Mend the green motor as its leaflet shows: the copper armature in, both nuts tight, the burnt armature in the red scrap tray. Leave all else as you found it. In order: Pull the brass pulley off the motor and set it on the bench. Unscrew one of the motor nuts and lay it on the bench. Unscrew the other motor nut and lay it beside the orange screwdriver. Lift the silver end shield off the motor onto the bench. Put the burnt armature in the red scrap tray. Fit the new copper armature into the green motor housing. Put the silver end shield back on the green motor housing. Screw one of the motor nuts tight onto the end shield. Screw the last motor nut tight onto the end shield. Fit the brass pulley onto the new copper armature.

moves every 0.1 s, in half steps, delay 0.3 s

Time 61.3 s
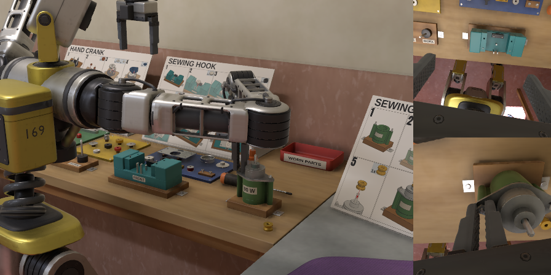C518 R517626580500600500596500471009e525574508 L451559628500600500575500434110e382515649

R500500500500382500500
R500500500500380500500e500496498
R500500500500380500500
R500500500500382500500
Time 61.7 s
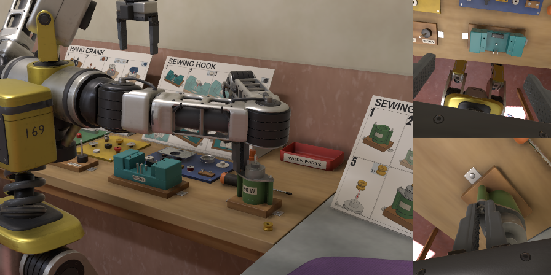C518 R517626580500600500584500554009e525574508 L451559628500600500575500434110e382515649

R500500500500382500500
R500500500500382500500
R500500500500382500500e502492500
R500500500500382498500
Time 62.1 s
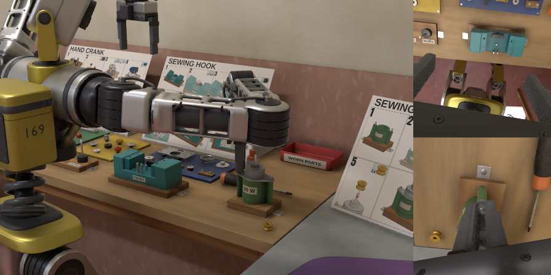C518 R517626580500600500512500599009e525573508 L451559628500600500575500434110e382515649

R500500500500382498500
R500500500500388500510
R500500500500428500506
R504500500500478500500
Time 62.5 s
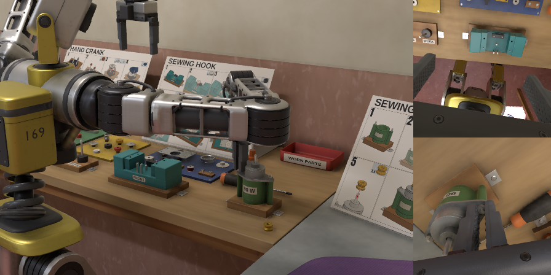C518 R517625580500600500432500573009e525573508 L451559628500600500575500434110e382516649

R502498500500524500500
R498492502500556500500
R498492502500586500500
R498494502500608500500
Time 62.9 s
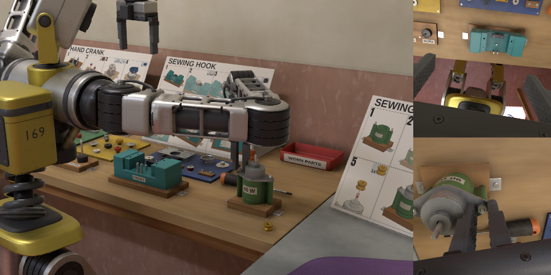C518 R517625580500600500409500542015e525573508 L451559628500600500575500434110e382516649

R498498500500618500500e500494500
R498500500500620500500
R500500500500622500500
R500500500500622500500
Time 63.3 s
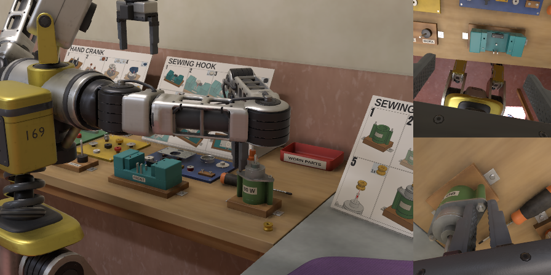C518 R517624580500600500454500589015e525573509 L451559628500600500575500434110e382516649

R500500500500622500500
R500500500502622500500
R502500500502622500500e500494498
R500500500500622500500
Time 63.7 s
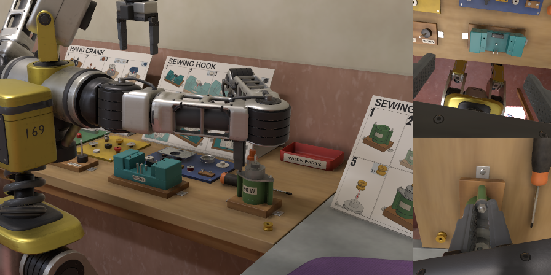C518 R516624580500600500541500591015e525573509 L451559628500600500575500434110e382515649

R500500500500622500500
R500500500500620500500
R500500500500620500500
R500500500502622500500
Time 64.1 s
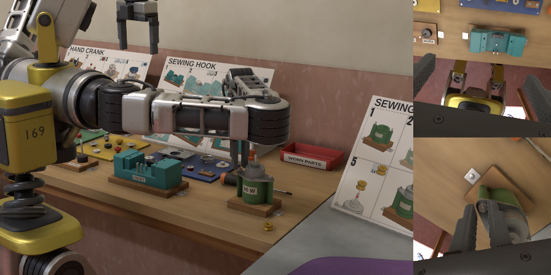C518 R517624580500600500597500526015e525572509 L451559628500600500575500434110e382516649

R500500500502622500500e500494500
R500500500500622500500
R500500500500622502500
R500500500500620502500
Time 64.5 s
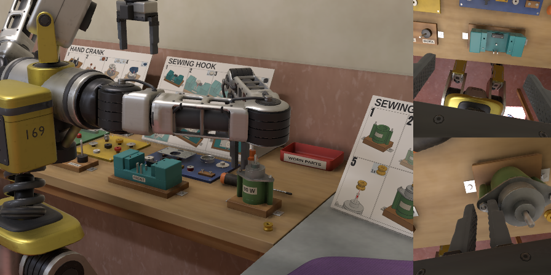C518 R517624580500600500581500441015e525573509 L451559628500600500575500434110e382515649

R500500500500620500500
R500500500500622500500
R500502498500622500500
R502502498500614500500e500494500
